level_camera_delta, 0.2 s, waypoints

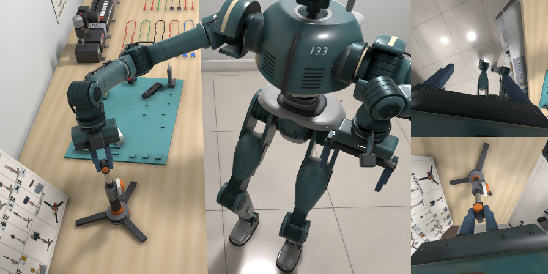R -269 786 669, 8 97 -23, 95 -1 30, 21. L 312 653 532, 0 100 0, -85 0 53, 110. Base. Camera 1025, 0 71 70, 100 0 0

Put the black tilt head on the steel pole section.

R500508500501500500479 L500500500 B500500500
